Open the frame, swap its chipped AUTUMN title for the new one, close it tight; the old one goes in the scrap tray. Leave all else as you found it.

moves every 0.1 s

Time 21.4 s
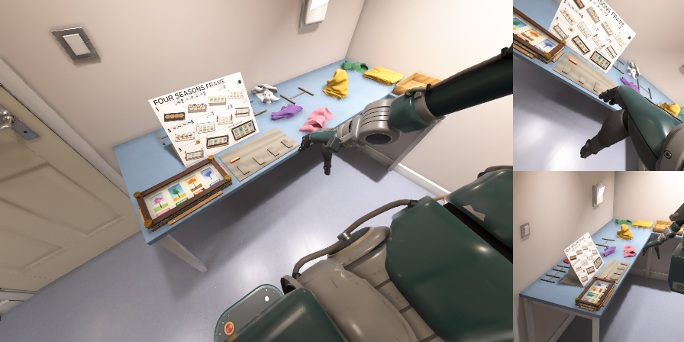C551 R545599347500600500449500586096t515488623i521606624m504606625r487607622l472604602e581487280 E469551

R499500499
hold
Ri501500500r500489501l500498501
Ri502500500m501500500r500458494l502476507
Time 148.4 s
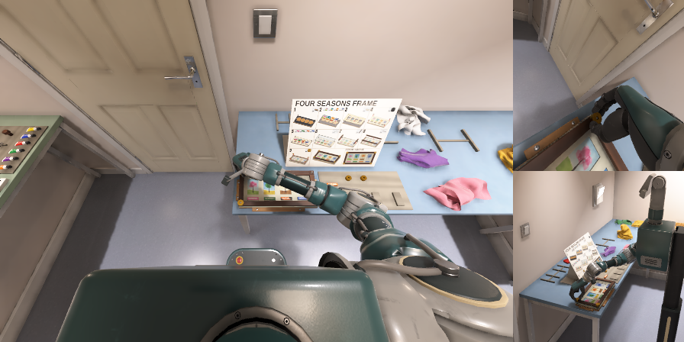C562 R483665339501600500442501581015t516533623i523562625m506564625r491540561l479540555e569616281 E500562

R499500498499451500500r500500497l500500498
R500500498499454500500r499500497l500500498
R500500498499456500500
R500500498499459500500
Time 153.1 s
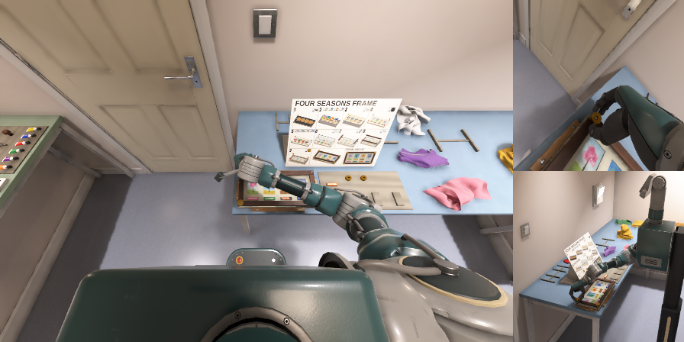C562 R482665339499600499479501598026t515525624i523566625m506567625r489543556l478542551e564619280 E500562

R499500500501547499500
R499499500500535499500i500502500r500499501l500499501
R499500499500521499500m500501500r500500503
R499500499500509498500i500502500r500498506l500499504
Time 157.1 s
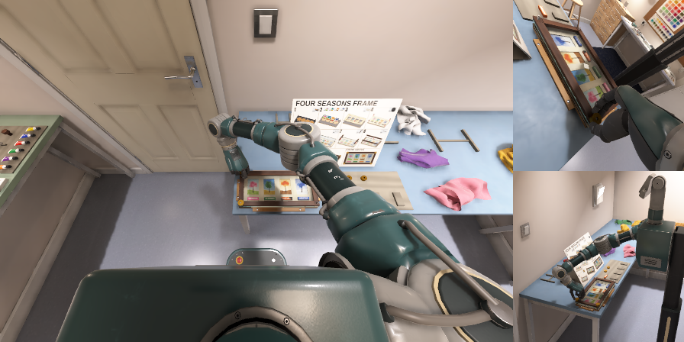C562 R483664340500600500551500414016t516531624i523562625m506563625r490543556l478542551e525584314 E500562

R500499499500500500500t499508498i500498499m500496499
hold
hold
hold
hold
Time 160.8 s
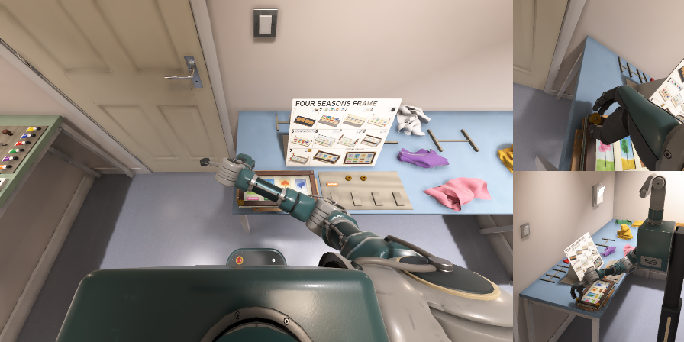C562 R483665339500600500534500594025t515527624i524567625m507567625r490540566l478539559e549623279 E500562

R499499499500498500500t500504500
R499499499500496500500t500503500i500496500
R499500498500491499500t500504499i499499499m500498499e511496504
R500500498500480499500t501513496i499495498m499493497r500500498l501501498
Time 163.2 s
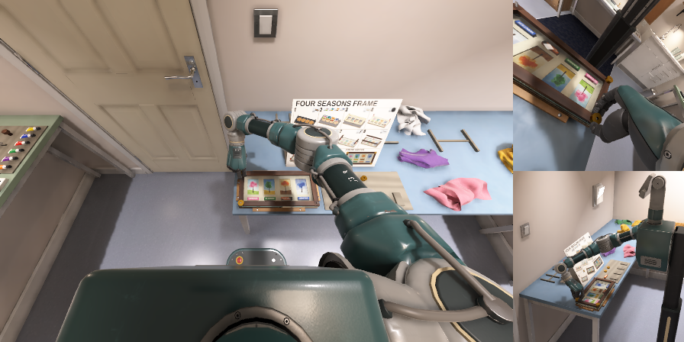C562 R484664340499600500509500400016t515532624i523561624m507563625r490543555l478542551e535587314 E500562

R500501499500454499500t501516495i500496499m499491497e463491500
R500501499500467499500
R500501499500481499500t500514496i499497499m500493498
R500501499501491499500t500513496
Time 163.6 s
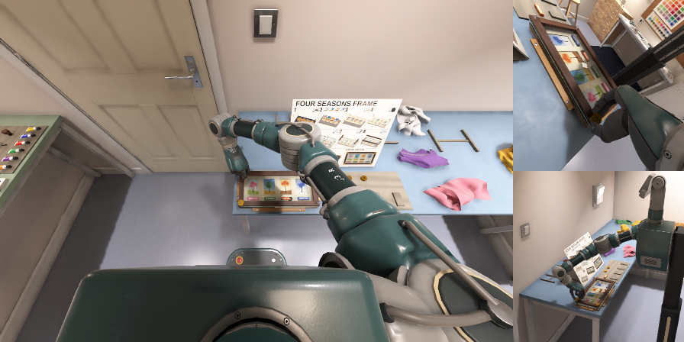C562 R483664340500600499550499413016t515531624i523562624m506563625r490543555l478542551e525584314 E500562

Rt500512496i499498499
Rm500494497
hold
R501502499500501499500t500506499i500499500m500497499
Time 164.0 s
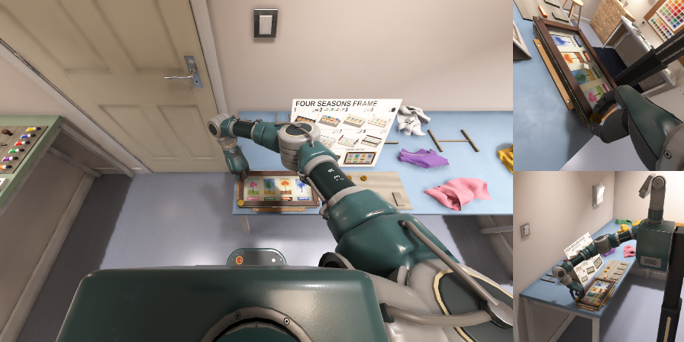C562 R483664340500600500551500414016t515531624i523562624m506563624r490543555l478542551e525584314 E500562

R500501499500503499500t500500501i500499500m500500501
R500501499501509500500t500499500i500501500m500501500
R501501499501519500500t500499500i500502500m500501500
R501501499501532500500t500498499i500503500m500502499
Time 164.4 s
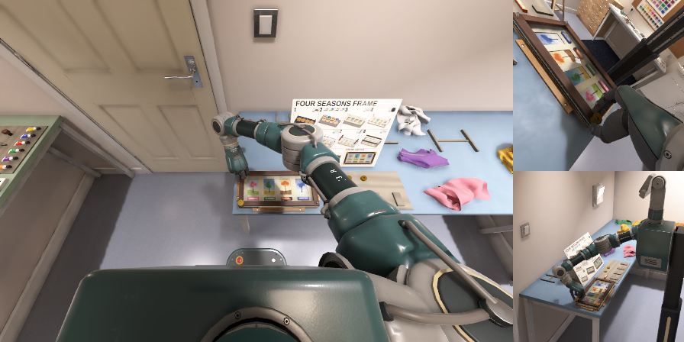C562 R484664340501600500532500405020t515529624i523564624m507565625r490543555l478542551e526585314 E500562

R501500498501544500500t500497500i500503500m500502500
R500500498500551501500m500502500
R500499498500553501500m500502500
R500499498501553501500t500499500i500501500r500499502l500499501e555511491
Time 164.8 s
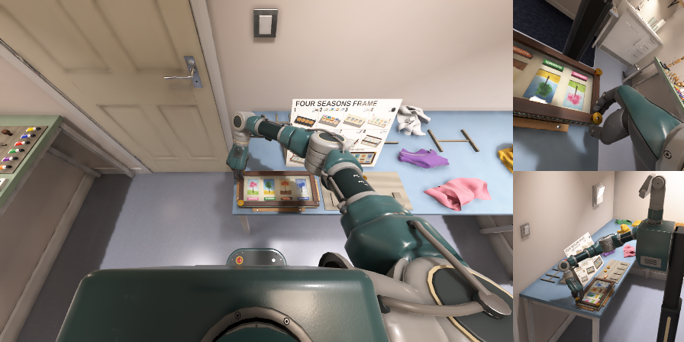C562 R484665339501600500458500409025t515526624i523566624m507568625r490543555l478542551e543590312 E500562

R500499498501554501500m500501500
R500499498500554501500t500499500i500502500r500498506l501498505
R499499497500554501500i500502500r500499504e549507480
R498499497501550501500i500501501
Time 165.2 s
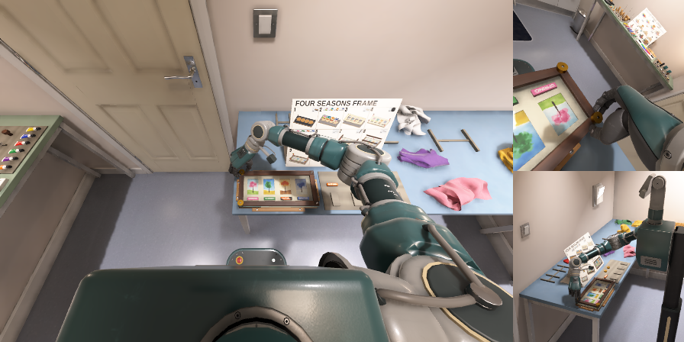C562 R484664339501600499406501467028t515526624i523568624m507569625r490541561l479539555e565594305 E500562

R498499497501545501500r500500502l500500503
R498500498501541501500l500500502e524506483
R498499498501539501500r500500502
R497499497500538501500
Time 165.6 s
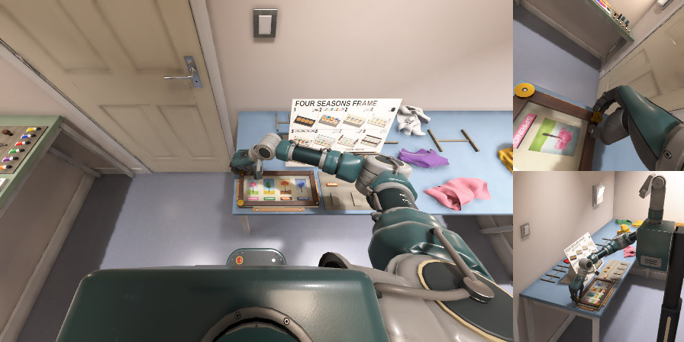C562 R483665339501600499404501528028t514526624i523568625m507569625r490541563l478539557e576596299 E500562

R497499498500539501500r500500502l500500501
R497499499501542500500
R498499500501547500500i500501500
R498499500501551500500r500499501l501500501
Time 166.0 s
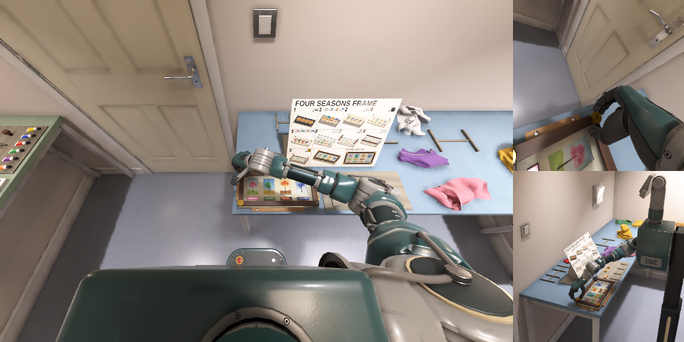C562 R483664339500600499441501581028t514526624i523568625m507569625r490541564l478539558e575608288 E500562

R498500500501553500500
R498500500501554500500r500499501e455532481
R498500500500553499500t500499500
R498500500500543499500
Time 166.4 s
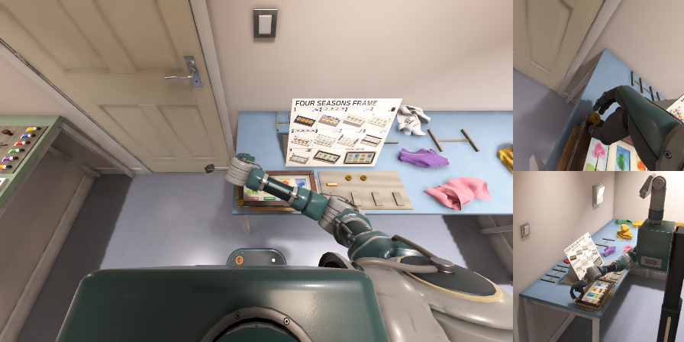C562 R483664339499600499514501599028t514525624i523569625m507569625r490540565l479539559e557621280 E500562

R498500499500529499500
R499500498500515499500
R499500498500505499500
R499500499500501499500
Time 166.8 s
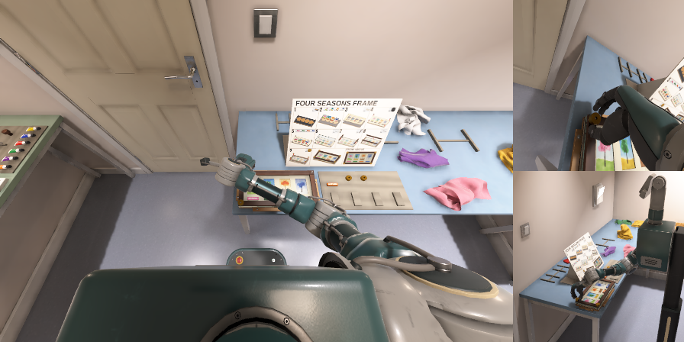C562 R483664339500600500534500594029t514525624i523569625m507569625r490540566l479539559e549624277 E500562

hold
hold
hold
Rt501504500i500495500m500496500
R499500499500498500500
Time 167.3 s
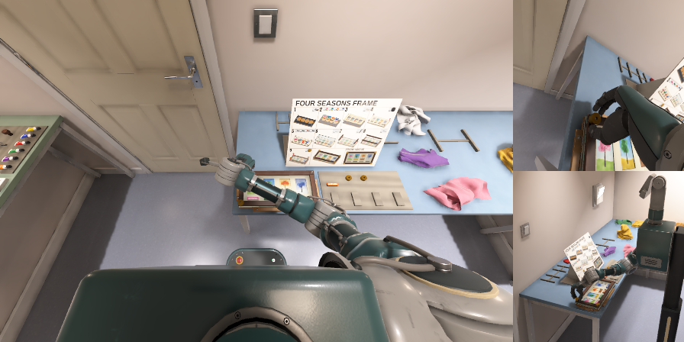C562 R483664339500600500534500594025t515527624i523567626m507567625r490540566l479539559e548624278 E500562

R499499499500496500500i500495500m500496500
R500499499500493500500t500499500i500499500m499500500e509496504
R500500499500483500500t500506499i500496499m500497499
R500500498500471499500t501515495i499492497m500493497r500500497l500500498
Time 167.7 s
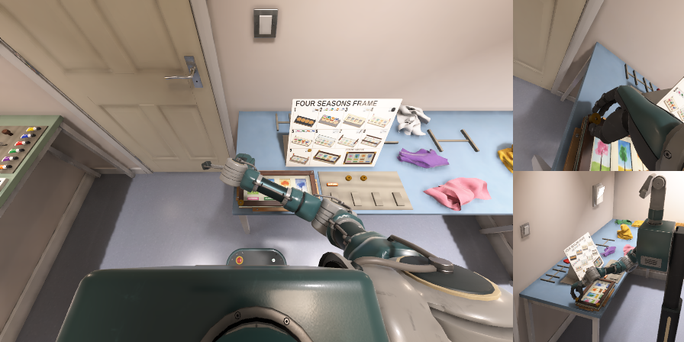C562 R483664339500600500514500599019t515529624i523563625m506564625r490540565l479539559e553623279 E500562

R500500498500460499500t502524492i499488496m500489496
R500500498500452500500i498488496m499489496r500500497l501500497e546476515
R500500498500448500500r500500497
R501500498500447500500l501500498
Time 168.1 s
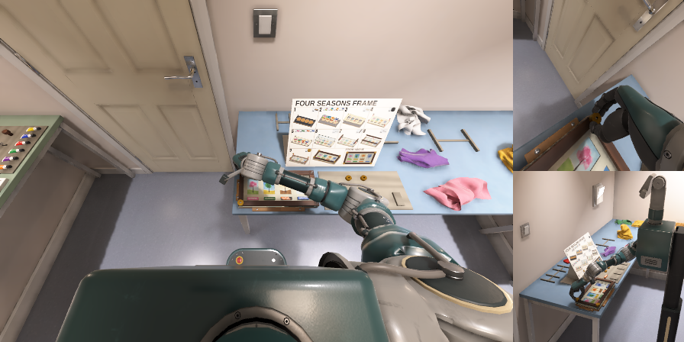C562 R483664339501600500446501584016t516532623i523562625m506563624r491540561l480539556e570613285 E500562

R501500497499450500500r500500497l500500498
R501501498499454500500t501519493r500500497l500500498
R501501498499457500500t501518494l500500498
R501501498499460500500t501517494i499490497m500490496r499501498l500501498
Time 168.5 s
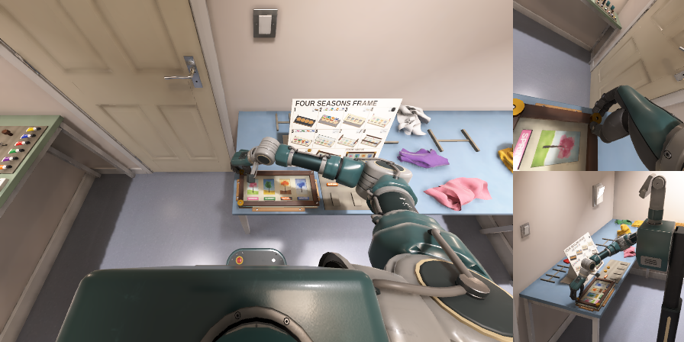C562 R483664339501600500405501531016t515532623i523562625m506564625r491540559l479539553e577598296 E500562

R501501499499461500500t501515495i499491497m500491496l500501498
R502501499499460500500m500492497r499501498
R501501499499458500500t501514496r500501499l500501499
R501501499499456500500l500501499e469497516
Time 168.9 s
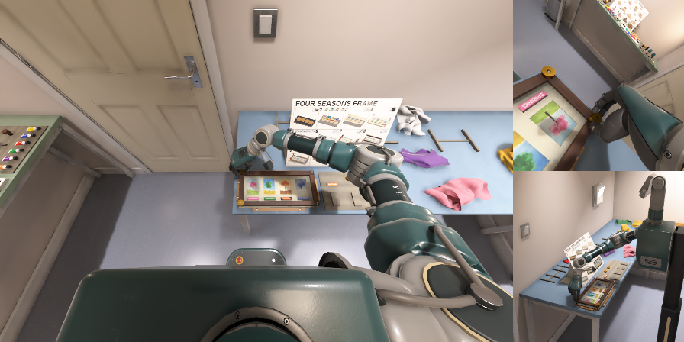C562 R483664339500600500404500472016t515532623i523562625m506564625r490541557l478541552e571592304 E500562

R501501499500452499500t501515495r500502499
R500502500500448499500
R500502500499447499500
R500502500499447499500e442489515
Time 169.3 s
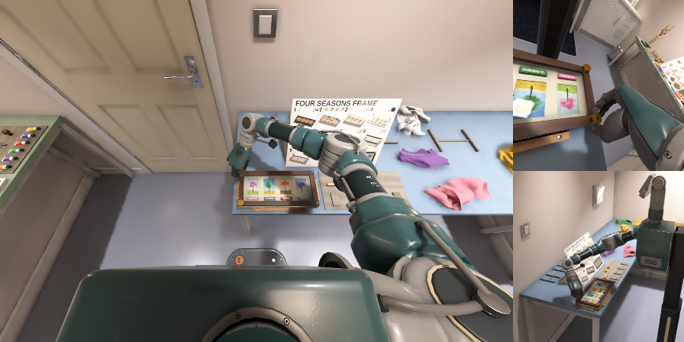C562 R483664340499600500450500413016t515532623i523562625m506564624r490543556l478541551e552590311 E500562

R500502500500447498500t502517494i499491497m500490496
R500501499500447498500t502518494i499490497
R499501499500447498500
R499501499500453498500
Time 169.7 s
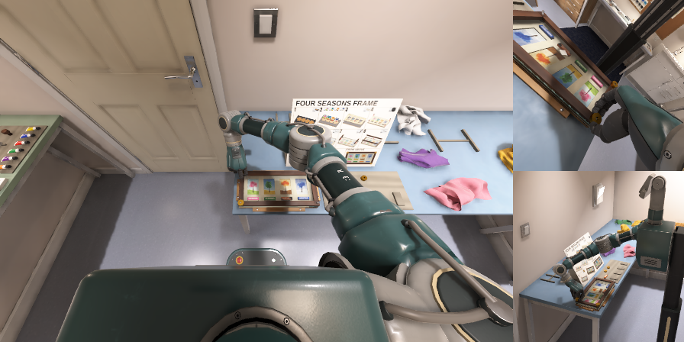C562 R483664340500600500526500403016t515531624i524561625m506563624r490543556l478541551e531585314 E500562

R500501499500465499500
R500501499500479499500
R500501499500491499500t501517494i498492498m500492497
hold
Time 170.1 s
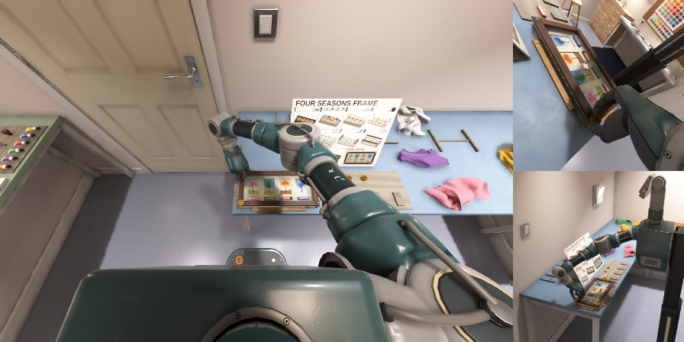C562 R483664340500600499550499414016t515531624i523562625m506563624r490543556l478541551e525584314 E500562

hold
R500500499500500500500t501516495i499492497
hold
hold
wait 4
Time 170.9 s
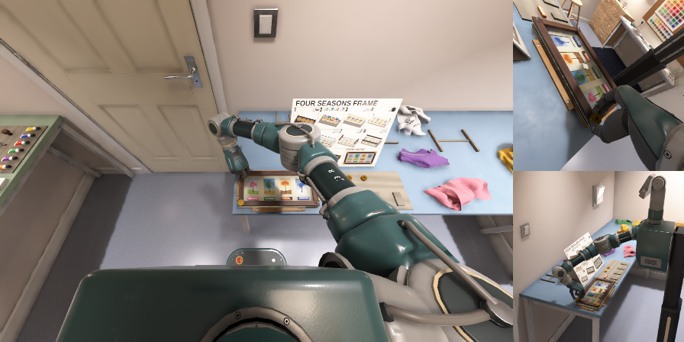C562 R483663340500600499550499414016t515531624i523561625m506563624r490543556l478541551e525584314 E500562

hold
R500501499500502500500t501512496i499494498m500494498
R500502499501505500500t500504499i500498499m500498499
R500502499501514499500t500499500i500501500m500501500
R501501498500525500500t500499500i500501500m500501500
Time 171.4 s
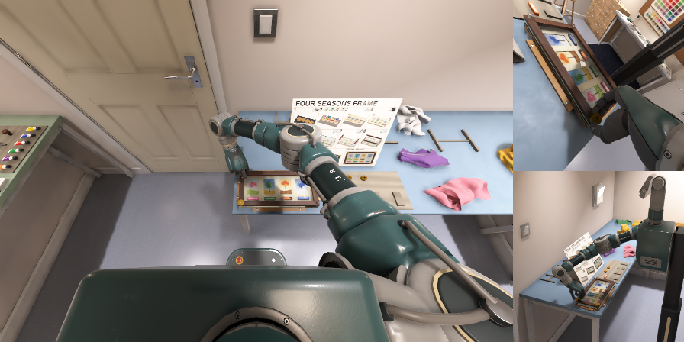C562 R483664340500600500545500411017t514531623i524562625m506564624r490543556l478541551e526585314 E500562

R501501498500538500500t501498500i500502500m500501500
R500500498501548500500t501498500i500503500m500502500e537508499
R501500498501553501500t501497500i500503500m500502500
R501499498500553501500t500498500
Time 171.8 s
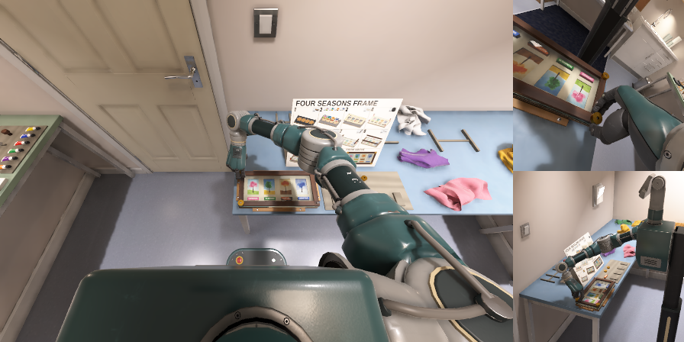C562 R484664340501600500476501403023t515528624i524565625m506567625r490543556l478541551e541589313 E500562

R500499498500553501500i500502500r500499502l500499501e554511488
R499499497501554501500r500498502l500499502
R499499497501554501500r500499502
R499498498500552501500r500500502e545505480
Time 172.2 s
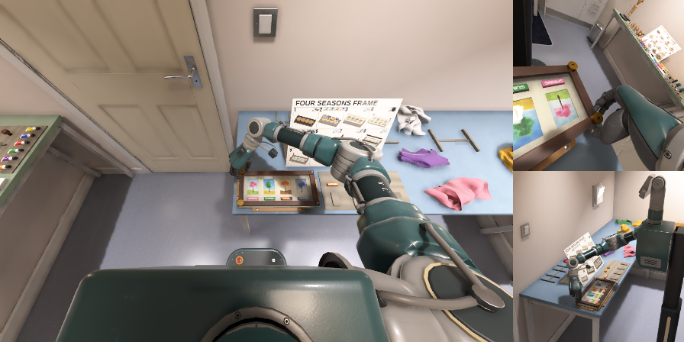C562 R484664339502600500413501450026t515527624i524567625m506568625r490541558l478540553e563593306 E500562

R498499498500547502500t500499500l501500502
R498500498501543501500e528505482
R498500498501540500500r500500501
R498499498501538501500
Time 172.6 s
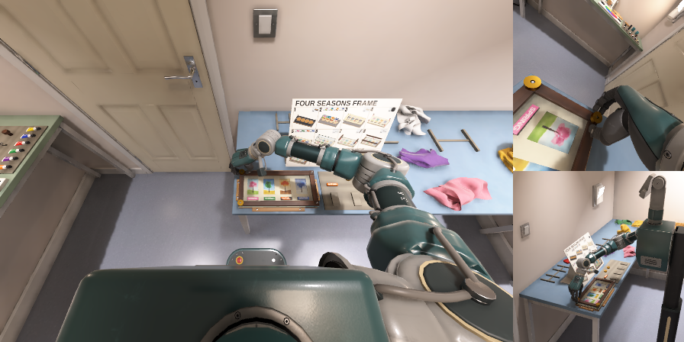C562 R483664339501600499401502514027t515526624i524567625m506568625r490541560l479540554e576595299 E500562

R498499498501538501500
R497499498500540501500r500500501
R497499498500545500500i500501500l500499501
R498499499501549500500
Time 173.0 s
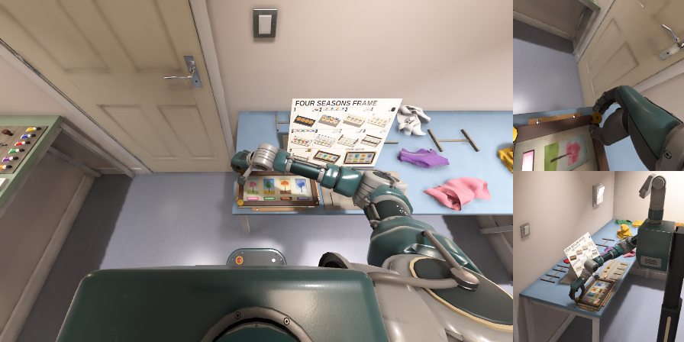C562 R483664339500600499427501568027t515526624i524567625m506568625r490541561l479540555e576606290 E500562

R498499500501552500500
R498500501501553500500r500499501l500500501
R498500501501554499500t500499501i500500501m500501501r500499503l500500502e451528484
R498500500500549499500i500501501r500499503
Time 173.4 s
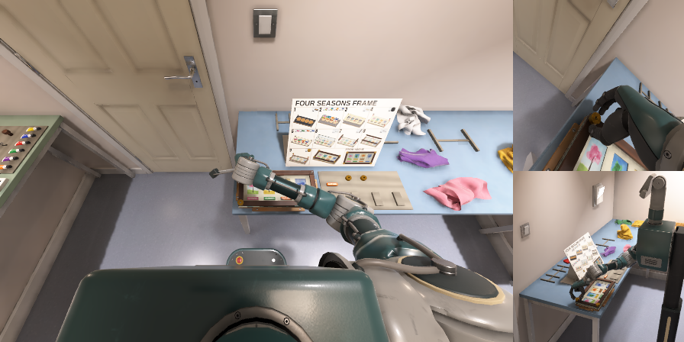C562 R483664340499600500497500600027t515525624i524568625m506568625r490540562l478539556e560620280 E500562

R498500499500536499500
R499500498500522499500r500500502l501500502
R500500498500510499500r500500502
R500500499500503499500
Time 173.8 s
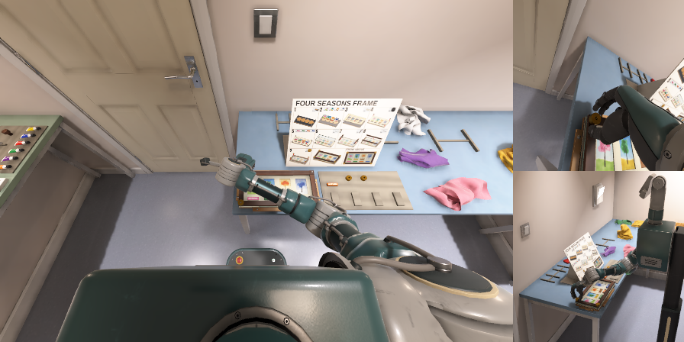C562 R483664339499600500533500594029t515525625i524569626m506569626r490540565l479539559e549624277 E500562

Rl500500501
hold
Rt500505500i500495500m500495500
Rt501506499i500496499m500497499
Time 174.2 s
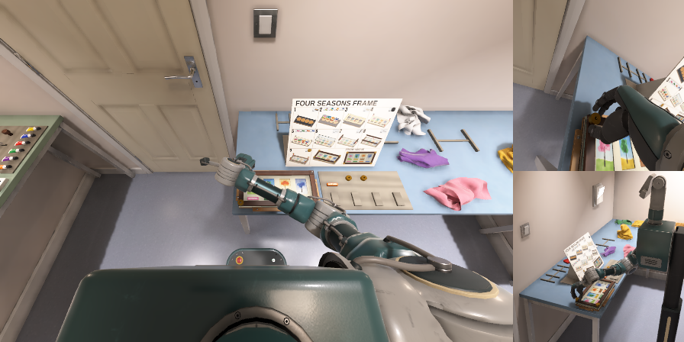C562 R483664339500600500534500594024t515527625i524566626m506567626r490540566l479539560e548624278 E500562

R499500499500498499500t500502500i500498500m500498500
R499500499500495500500t500503499i500498499m500498499
R499500499500489500500t501512497i499494499m500493498r500500498l500500498
R499500499500479500500t502521493i499489497m499489496r500500497l501500497e523493506
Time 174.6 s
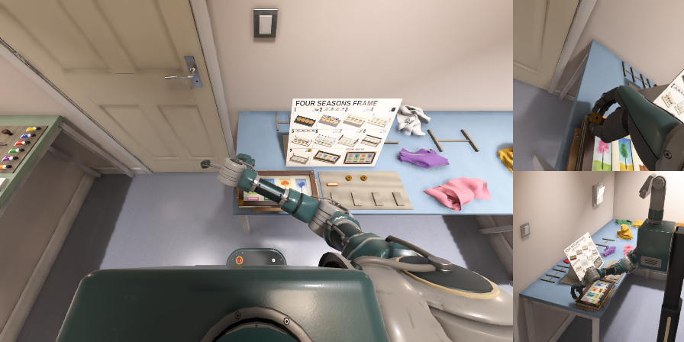C562 R483664339500600500522500598017t515531624i523563625m506564625r490540565l479539559e551624278 E500562

R500499499500468500500t502523491i498489496m499489495
R500499498500457500500t502523492i499489497m499489496r500500497l501501497
R500499498500450500500t501521493r500500497e546474516
R500499498500448500500t501520493i499490497m500490496l500500498
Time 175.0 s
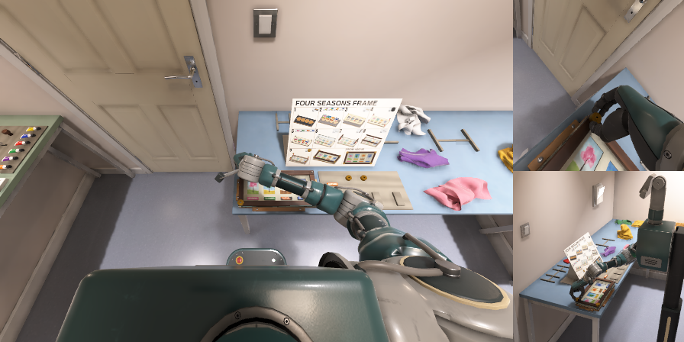C562 R483664339501600500457501590015t516532624i524562625m505563625r490540561l479540555e567616283 E500562

R500500498500449500500t500516494i498492497m501491496r500500497l500500498
R500500497499452500500t499511497i499494498m501494498l500500498
R500500497499455500500t499506498i499496499m500496499r500501497l500501498
R501501498499458500500t500505499i500497499m500496499l500501498
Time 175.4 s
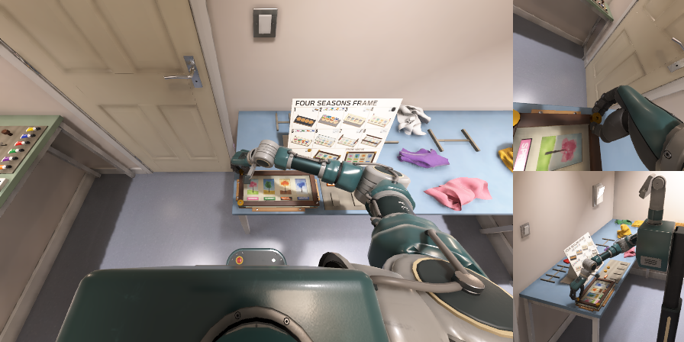C562 R483664339501600500409501541017t514532624i524563625m506564625r491540558l479540553e577601294 E500562

R501501498499460500500t501504499i500498500
R501501499499460500500r499501499l500501499e488479522
R501501499499459500500i499497499r499502499
R501501499500458500500
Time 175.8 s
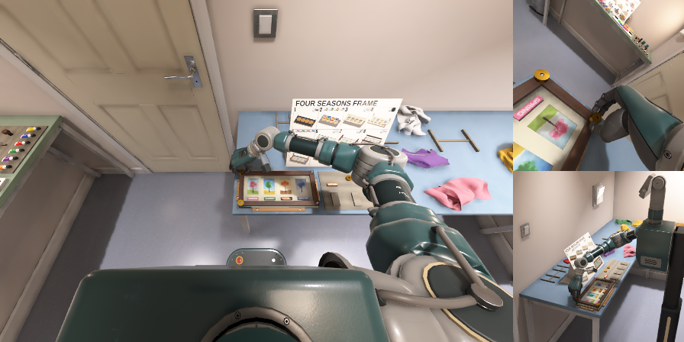C562 R483664339501600500400501490017t515531624i524563625m506564625r490542557l478542551e573592303 E500562

R501501499500455499500
R500502499499451499500t500506498i499496499m500495498
R500502499499448499500t500510497i499494498m500493497
R500501500499447499500t501512496i499494498m500492497e444490517
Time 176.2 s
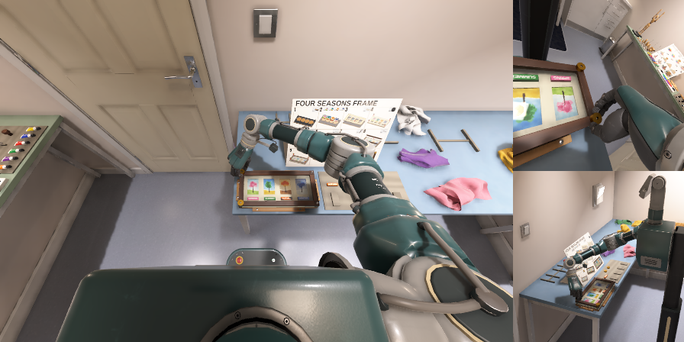C562 R484664339499600500439500421016t515531624i523562625m507564625r490542556l478542551e556591310 E500562

R500501500500447498500t501515495i499493498m499491497
R500501500500447498500t502518494i499492498m499490497
R499501500500447499500t502519494i499491498m499490496r500501499
R499501499500448499500t501518494e453489502
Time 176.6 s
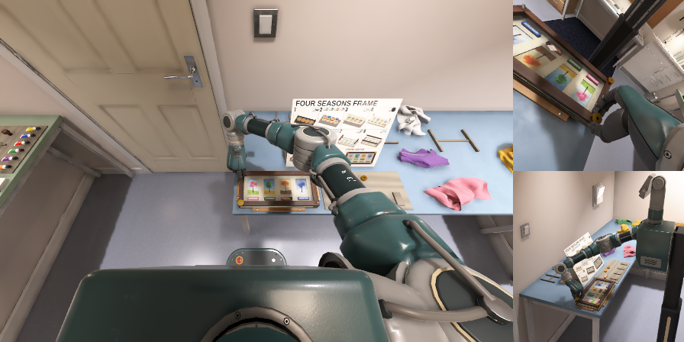C562 R484664340499600500514500401015t516532624i523561625m506563624r490543556l478542551e534587314 E500562

R499501499500457498500t501516495i499493498m500492497
R499501499501470498500t500514496i499495498m500493498
R500501499501483499500t500511497i499496499m501495499
R500501499t499510498i499496499
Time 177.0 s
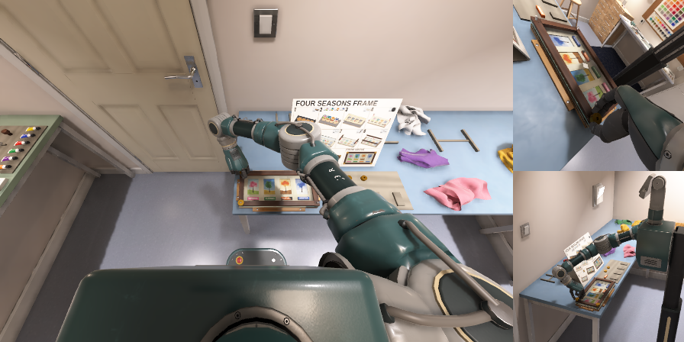C562 R484664340500600500549500413016t515531624i523562625m506563625r490543556l478542551e525584314 E500562

Rt499509498i500497499m500496498
Rt499507498m500496498
R500501499500500500500t500505499i500499500m500497499
R500501498500501500500t500502499m500498500
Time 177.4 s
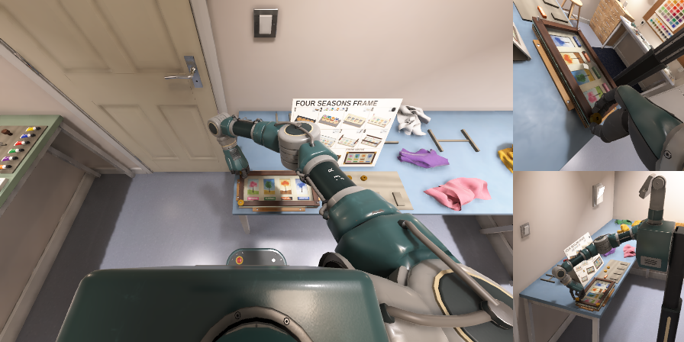C562 R483664340500600499550499414017t515531624i524562625m506564625r490543556l478542551e524583314 E500562

R500501498501504500500t501500500i499500500m500500501
R500501499501512500500t500499500i500501500m500501500
R500501499500521500500t500499500i500502500m500502500
R500501499500534500500t500498500i500503500m500502500
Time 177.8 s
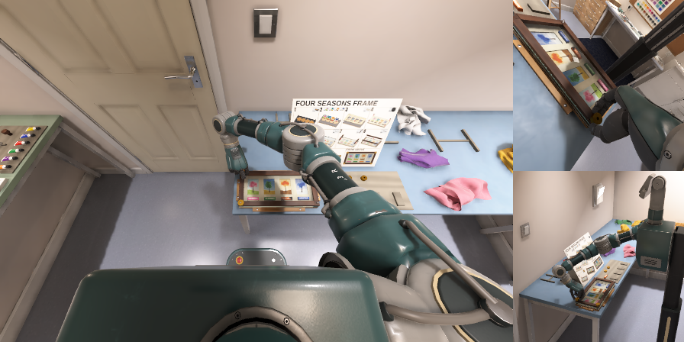C562 R484664340500600499529499404021t515529624i523564625m506566625r490543556l478542551e527585314 E500562

R500500498501546500500t500496500i500504500m500503500
R501500498501552500500m500503500
R501499498501553501500
R501499497500553501500i500501500m500501500r500498503l501498502e555511489
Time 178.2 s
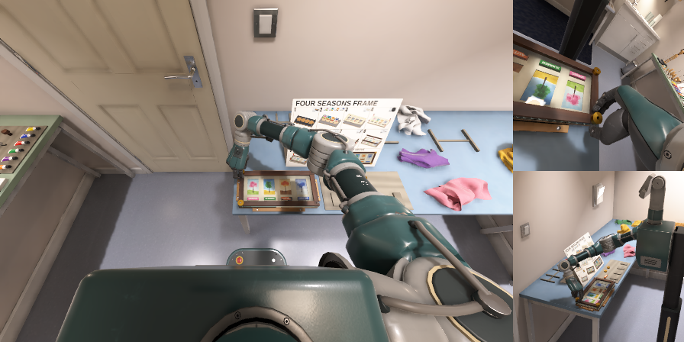C562 R484664340501600500463500407027t515525624i523567625m506569625r490543556l478542551e545590312 E500562

R500499497500553501500i500501500l501498503
R499499498501554501500i500501500r500497504l501498503
R498499497501554501500i500501500r500499505l500499505e548507480
R498499497500549501500
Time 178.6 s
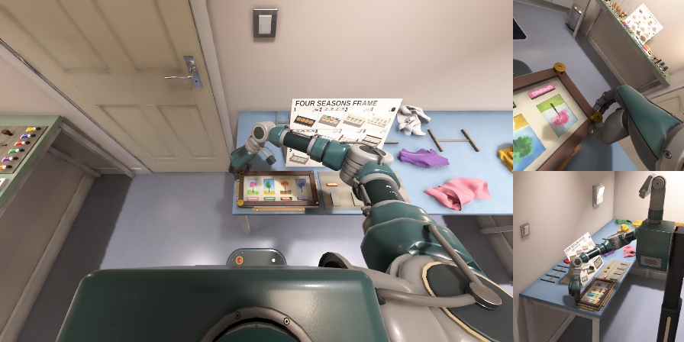C562 R484664339501600500404501471028t515525624i523568625m506569625r490540562l479539556e567594305 E500562

R498499497500543501500r500499503l500500503e529506482
R498500498501540501500r500500502l500500502
R498499498501539501500r500500502
R498499498501538501500
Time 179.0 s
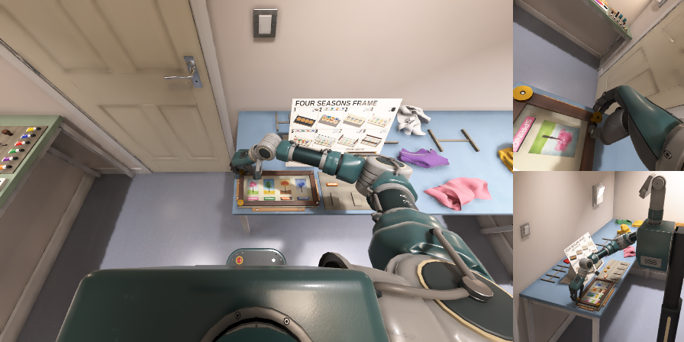C562 R484664339501600499403501524028t515525624i523568625m506569626r490540564l478539559e577596298 E500562

R497499498501539500500r500500502
R497500498500543500500
R497499499501548501500
R498499500501551500500
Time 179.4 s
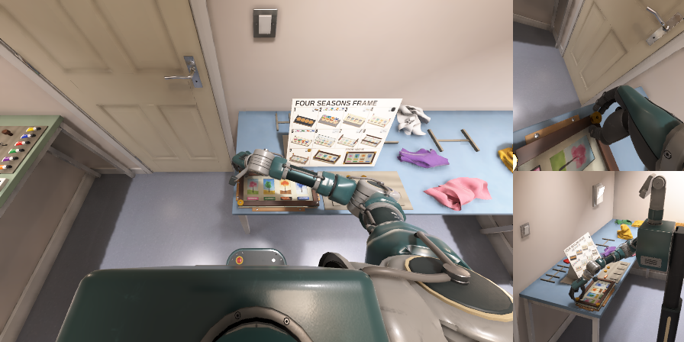C562 R483664339500600499436501577028t515525624i523568625m506569626r490540566l478539559e574609287 E500562

R498499500501553500500
R497500501500554499500e453530483
R498500500500552499500
R498500499500540499500
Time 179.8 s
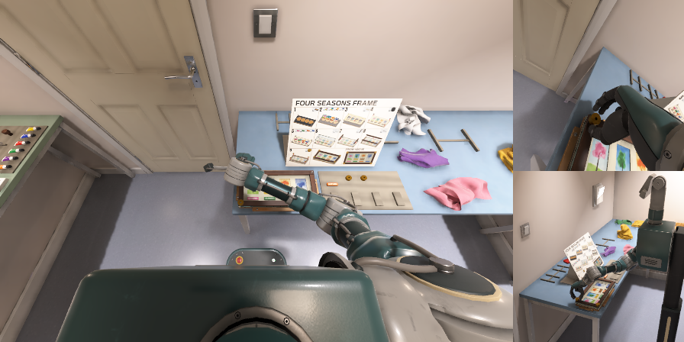C562 R483664339499600500517501599028t515525624i523568625m506569626r490540566l478539559e556622279 E500562

R499500498500526499500
R499500499500513499500
R499500499500505499500
R499500499500501499500
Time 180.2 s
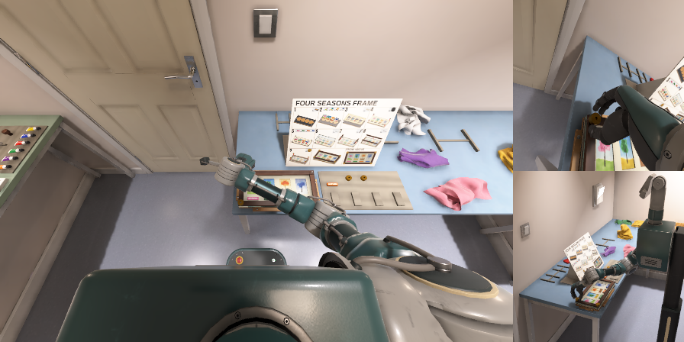C562 R483664339500600500534500594028t515525624i523568625m506569626r490540566l478539559e548624277 E500562

hold
Rt500502500i500498500m500497500
R499500499500499500500t500504500i500496500m500495500
R499500499500498500500i500496500m500495500
R499500499500496500500t500501500i500499500m500499499
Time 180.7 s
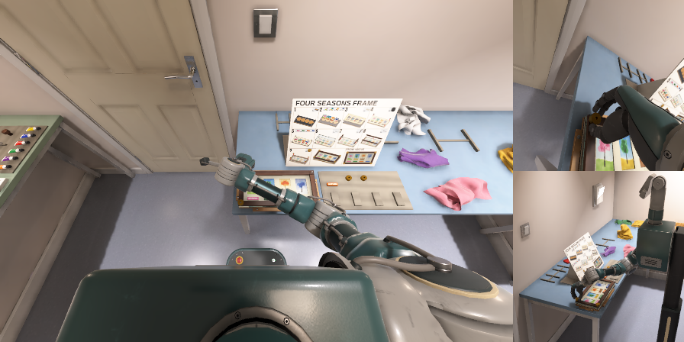C562 R483664339500600500533500594022t515528624i523565625m506565626r490540566l478539559e548624278 E500562

R499500499500493500500t501509498i500496499m500495498r500501498l501500499e509496504
R499500499500483499500t502518494i499492497m500491496r500500497l501500497
R500499499500471499500t503524491i499489496m499488495
R500499498500460500500t502522492r500500497
